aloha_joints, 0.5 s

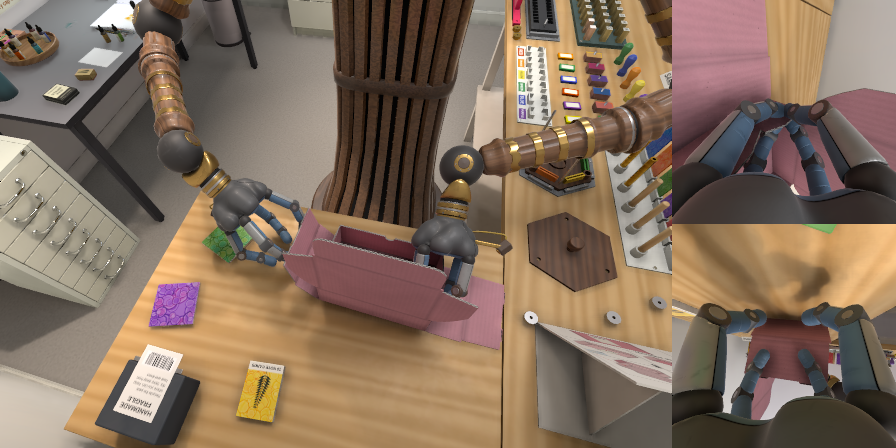R joints 84 48 -113 112 76 -52 -102, 554 -128 65, 21 71 -68, -67 61 43, 74, tips 0 -47 179, 47 0 179, 0 47 179, -47 0 179. L joints 71 56 -136 121 -24 -67 -43, 613 200 54, 85 -1 -53, 38 71 59, 1, tips 0 10 177, 10 1 177, -1 -11 177, -12 -1 177. Torso joints 430. Base. Camera 863 107 728, -50 -18 -85, -26 97 -5
[1.237, 0.982, -2.379, 2.104, -0.427, -1.167, -0.743, 0.01, 0.000, 0.010, 0.177, 0.010, 0.001, 0.177, -0.001, -0.011, 0.177, -0.012, -0.001, 0.177, 1.468, 0.838, -1.981, 1.958, 1.325, -0.912, -1.780, 0.38, 0.000, -0.047, 0.179, 0.047, 0.000, 0.179, 0.000, 0.047, 0.179, -0.047, 0.000, 0.179, 0.430, 0.000, 0.000, 0.000]

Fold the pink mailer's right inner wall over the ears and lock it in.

[1.248, 0.955, -2.401, 2.070, -0.524, -1.159, -0.706, 0.00, 0.000, -0.020, 0.154, -0.031, 0.000, 0.141, 0.000, 0.030, 0.141, 0.029, 0.000, 0.141, 1.355, 0.792, -1.939, 2.004, 1.179, -0.927, -1.595, 0.38, 0.000, -0.047, 0.179, 0.047, 0.000, 0.179, 0.000, 0.048, 0.179, -0.047, 0.000, 0.179, 0.430, 0.000, 0.000, 0.000]
